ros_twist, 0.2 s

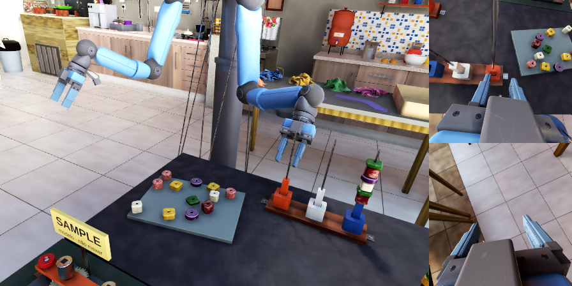R 651 -215 188, 58 0 -82, 0 -100 0, 94. L 326 588 142, 63 10 -77, 15 -99 0, 42. Base. Camera 1034 890 536, -69 -58 -43, -66 75 6

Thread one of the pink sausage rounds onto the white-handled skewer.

right_twist: {linear: {x: 0.000, y: 0.000, z: 0.000}, angular: {x: 0.00, y: 0.00, z: 0.00}}
right_gripper: {position: 0.094}
left_twist: {linear: {x: 0.122, y: -0.169, z: -0.092}, angular: {x: 0.01, y: 0.01, z: -0.11}}
left_gripper: {position: 0.042}
cmd_vel: {linear: {x: 0.000, y: 0.000}, angular: {z: 0.00}}
